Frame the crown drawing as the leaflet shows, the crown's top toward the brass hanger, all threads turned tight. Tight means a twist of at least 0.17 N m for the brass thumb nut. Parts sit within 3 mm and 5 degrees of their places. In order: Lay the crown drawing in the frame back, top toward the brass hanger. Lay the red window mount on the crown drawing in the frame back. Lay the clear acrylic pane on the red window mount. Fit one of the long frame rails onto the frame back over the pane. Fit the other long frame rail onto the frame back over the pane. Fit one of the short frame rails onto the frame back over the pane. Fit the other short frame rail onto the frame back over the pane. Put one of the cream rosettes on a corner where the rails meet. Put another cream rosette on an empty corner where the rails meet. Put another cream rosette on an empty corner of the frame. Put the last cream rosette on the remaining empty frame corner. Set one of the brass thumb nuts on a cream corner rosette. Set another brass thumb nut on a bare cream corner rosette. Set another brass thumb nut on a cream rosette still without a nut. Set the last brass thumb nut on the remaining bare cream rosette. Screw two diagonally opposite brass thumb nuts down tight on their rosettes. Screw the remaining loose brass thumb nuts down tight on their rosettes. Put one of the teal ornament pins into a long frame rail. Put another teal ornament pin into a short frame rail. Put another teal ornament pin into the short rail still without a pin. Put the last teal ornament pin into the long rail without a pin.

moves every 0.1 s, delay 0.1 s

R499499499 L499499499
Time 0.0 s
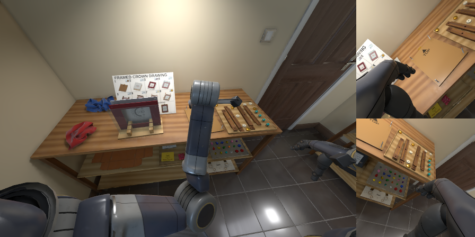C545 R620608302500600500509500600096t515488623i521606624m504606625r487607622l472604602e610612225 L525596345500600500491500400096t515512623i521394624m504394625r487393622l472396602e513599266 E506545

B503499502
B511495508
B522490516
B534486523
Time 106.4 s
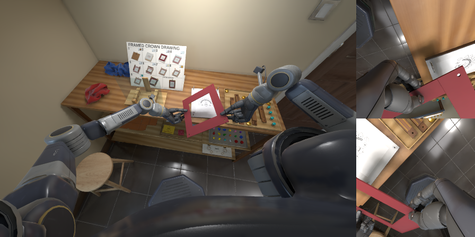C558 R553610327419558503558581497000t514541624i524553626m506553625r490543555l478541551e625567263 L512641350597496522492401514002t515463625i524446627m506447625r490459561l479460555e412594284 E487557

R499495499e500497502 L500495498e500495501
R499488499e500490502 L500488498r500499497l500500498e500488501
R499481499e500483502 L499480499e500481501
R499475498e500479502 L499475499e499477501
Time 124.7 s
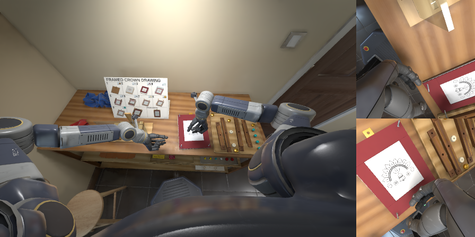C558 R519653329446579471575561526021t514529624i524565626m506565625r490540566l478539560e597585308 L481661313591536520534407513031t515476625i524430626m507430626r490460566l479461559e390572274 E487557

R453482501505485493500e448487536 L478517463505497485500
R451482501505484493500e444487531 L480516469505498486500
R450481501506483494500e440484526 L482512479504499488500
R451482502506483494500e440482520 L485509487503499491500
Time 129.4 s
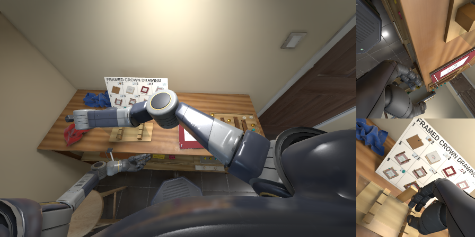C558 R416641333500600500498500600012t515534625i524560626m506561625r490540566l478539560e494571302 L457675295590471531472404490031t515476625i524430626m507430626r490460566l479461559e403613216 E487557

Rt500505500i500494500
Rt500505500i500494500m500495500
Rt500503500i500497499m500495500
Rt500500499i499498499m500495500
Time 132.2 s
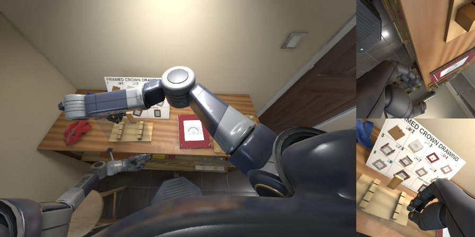C558 R430625325496599486515514598000t515541624i524552626m506553625r490543556l478542551e504560313 L457675295590470531472404490031t515476625i524430626m507430626r490460566l479461559e403613216 E487557

R545500511489512503500e541505524
R545500511489512502500e540504520
R545502511490512502500
R544501511490512502500
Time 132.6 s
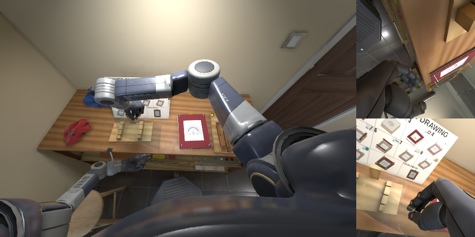C558 R449625330488595473531530590000t515541624i524552626m506553625r490543556l478542551e522562324 L456675295590470531472404490031t515476625i524430626m507430626r490460566l479461559e402613216 E487557

R545501511490512503500
R545501511491511505500e549508508
R545502511491511505500e552508504
R545501510492511506500e550509500
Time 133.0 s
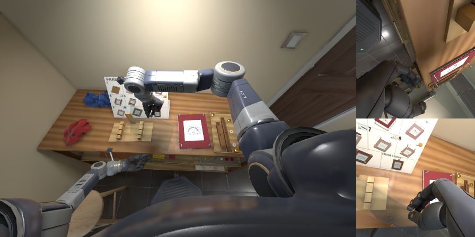C558 R465626335479591464543542580000t515541624i524552626m506553625r490543556l478542551e543566330 L456674295590470531472404490031t515476625i524430626m507430626r490460566l479461559e402613216 E487557

R545501510492511506500e551511496
R545501510492511506500e549511492
R545502510492511506500e548512488
R545502510492511506500e545511485
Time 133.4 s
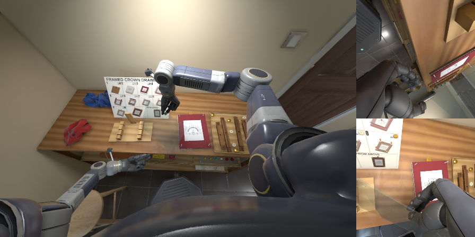C558 R485626340462582457552557564000t515541624i524552626m506553625r490543556l478542551e565570329 L456675295590471531472404490031t515476625i524430626m507430626r490460566l479461559e402613216 E487557

R545502510492511506500e543511482 L505498503500500501500
R545501510492511506500e539510480 L511495509499500502500
R545501510493511506500e536511478 L520491516499500503500
R545501510495510507500e535511475 L529487525498500505500
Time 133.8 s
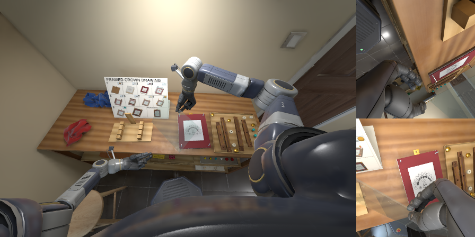C558 R504627345448573456555568547000t515541624i524552626m506553625r490543556l478542551e584575321 L459674298591473531474404491031t515476625i524430626m507430626r490460566l479461559e402613217 E487557

R544502509495510507500e532510474 L536484530498500506500
R544502510496510507500e528509474 L538482532498500507500
R544502509496509507500e525508474 L538483533498499507500
R544502509496509508500e521508475 L537483533498499507500
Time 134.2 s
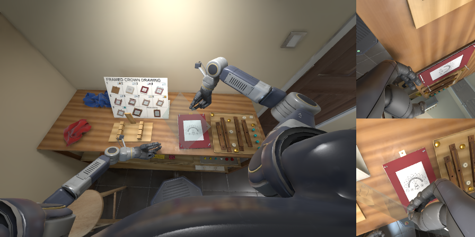C558 R523628351434564460554577534000t515541624i524552626m506553625r490543556l478542551e598580310 L474667312593482531483402494031t515476625i524430626m507430626r490460566l479461559e398612227 E487557

R543501509496510508500e517508477 L536483532498500506500
R542501509496510507500e514507479 L534484530498500506500
R539501508496509506500e510505483 L530486526498499505500
R533501506497507506500e507504487 L524489521498499504500
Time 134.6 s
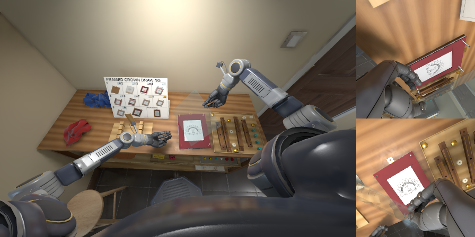C558 R541628356422554468549584522000t515540624i524552626m506553625r490543556l478542551e607583299 L490660326595492531492400497031t515476625i524430626m507430626r490460566l479461559e396607248 E487557

R524501503498505504500e505502492 L517492515499500503500
R515500502498504503500 L511494509500500502500
R508499501 L505496504
L501498501500500501500
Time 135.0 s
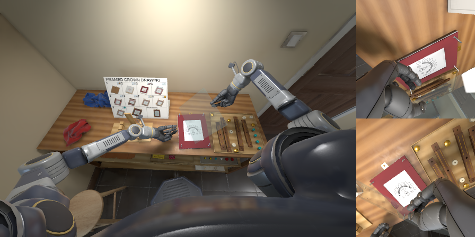C558 R550629358417548472546588515000t515540624i524552626m506553625r490543556l478542551e609584294 L497657332595496532496400499031t515476625i524430626m507430626r490460566l479461559e398601262 E487557

hold
hold
hold
hold
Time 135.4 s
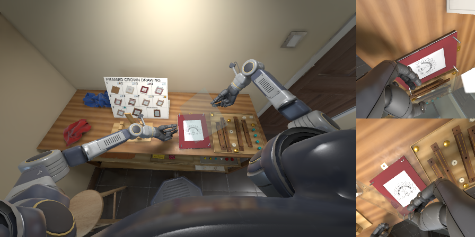C558 R551629358417548472546588515000t515540624i524552626m506553625r490543556l478542551e610584294 L497657333595497532497400499031t515476625i524430626m507430626r490460566l479461559e399600264 E487557

R498498498500500501500 L499500498
R497498498 L498499497
hold
hold
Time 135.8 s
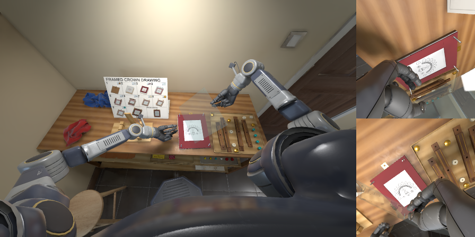C558 R550629358417548472545588515000t515540624i524552626m506553625r490543556l478542551e610584294 L497657332595497532497400499031t515476625i524430626m507430626r490460566l479461559e398601264 E487557

hold
L506505501501499499500
L513510504502499498500
L519513505503499497500
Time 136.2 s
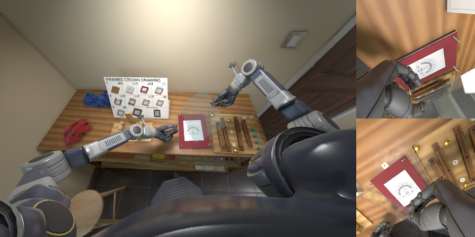C558 R550629358417548472545588515000t515540624i524552626m506553625r490543556l478542551e610584294 L497658333595496532497400498031t515476625i524430626m507430626r490460566l479461559e399602263 E487557

L521514507504498497500
L522513507504498497500
L520510506503499497500
L517503504502499498500
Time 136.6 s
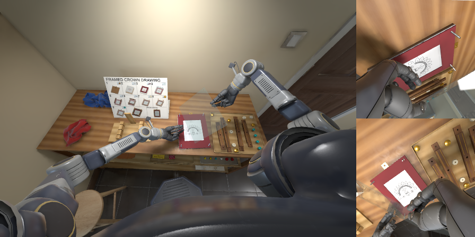C558 R550629358417548472545588515000t515540624i524552626m506553625r490543556l478542551e609584294 L508664337594490534492401493031t515476625i524430626m507430626r490460566l479461559e409611263 E487557

L515496504
L513491504e505492515
L512489503e502490516
L509490501e501493512
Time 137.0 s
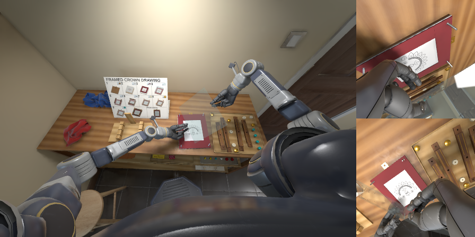C558 R550629358417548472545588515000t515540624i524552626m506553625r490543556l478542551e609584294 L514663339593488534491401491031t515476625i524430626m507430626r490460566l479461559e414613266 E487557

L506493500e501495508
L502495500
hold
hold
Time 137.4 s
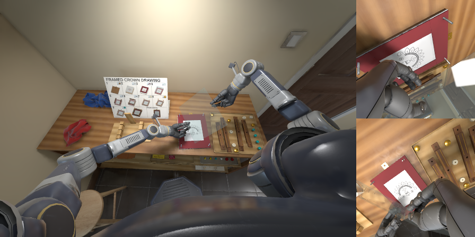C558 R550629358417548472545588515000t515540624i524552626m506553625r490543556l478542551e609584294 L517661340593488534491401491031t515476625i524430626m507430626r490460566l479461559e414610270 E487557

Lt500495500i500506500m500505500
Lt500494500m500506500
Lt500494500i500507500m500506500
Lt500495500i500507500m500506500
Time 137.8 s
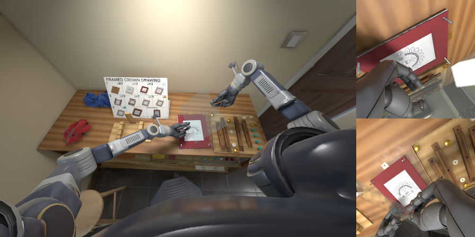C558 R550629358417548472545588515000t515540624i524552626m506553625r490543556l478542551e609584294 L517660340593488534491401491022t515472625i524435626m507435626r490460566l479461559e414610270 E487557

Lt500495500i500507500m500506500
Lt500495500i500507500m500506500
Lt500495499i500507499m500506499
Lt500495499i500507499m500506499
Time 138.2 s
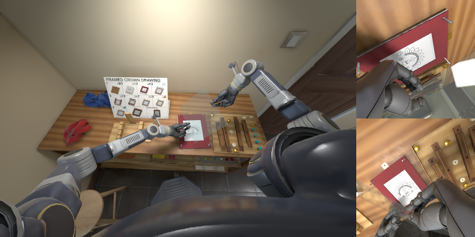C558 R550629358417548472545588515000t515540624i524552626m506553625r490543556l478542551e609584294 L517661340593488534491401491009t515466625i524443626m507442626r490460566l479461559e414610270 E487557

Lt500495500m500506500
Lt500501500i499501500m500503500
Lt500495499i498502499m499501499r500500499
Lt501490496i498505498m499502497r500500497l500500498
Lt501486495i498506497m499504497l501500497
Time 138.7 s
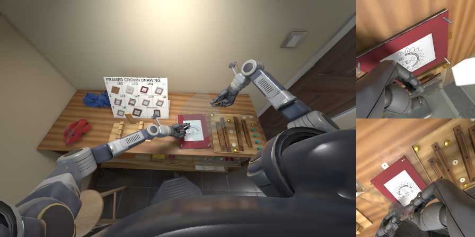C558 R550629358417548472545588515000t515540624i524552626m506553625r490543556l478542551e609584294 L516661340593488534491401491004t515465625i524446626m507447626r490460566l479461559e414610270 E487557

Lt502488496r500500497
Lt501488496i499507498m500506498r500500497l501499497
hold
Li499507498r500500497l500500498
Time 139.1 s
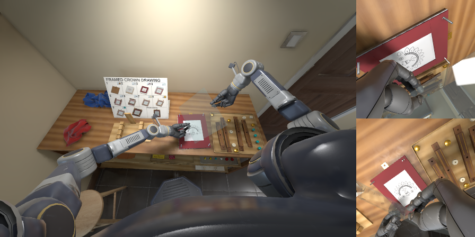C558 R550629358417548472545588515000t515540624i524552626m506553625r490543556l478542551e609584294 L517660340593488534490401491001t515463624i523447625m506447625r490460562l479460556e414610270 E487557

R499500499t507537480i495481491m499484491 Lr500499497l500500498
R500505498500501500500t505530485i496484493m499488493 L497501498499502503500
R501511497501503499500t505526488i497486494m499490494 L494502499498503506500r500499497l500499498
R503517496501504499500t505523491i498487495m500491496 L491503500497504510500
